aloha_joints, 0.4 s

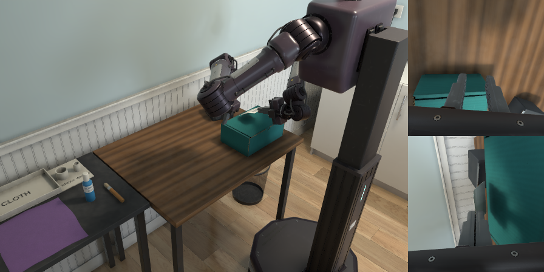R joints 58 5 -131 103 -37 -111 77, 352 -2 932, 94 -1 -34, -34 0 -94, 0. L joints 33 51 -56 115 -79 -46 46, 406 196 941, 25 0 -97, 97 1 25, 28. Torso joints 871. Base. Camera -494 1148 1720, 61 -57 -55, -68 -73 0
[0.584, 0.898, -0.969, 2.010, -1.379, -0.798, 0.809, 0.25, 1.014, 0.088, -2.278, 1.790, -0.640, -1.937, 1.335, 0.00, 0.871, 0.000, 0.000, 0.000]

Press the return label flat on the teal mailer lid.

[0.803, 0.748, -1.188, 1.892, -1.468, -0.698, 0.978, 0.25, 0.987, 0.069, -2.297, 1.753, -0.630, -1.940, 1.352, 0.00, 0.871, 0.000, 0.000, 0.000]
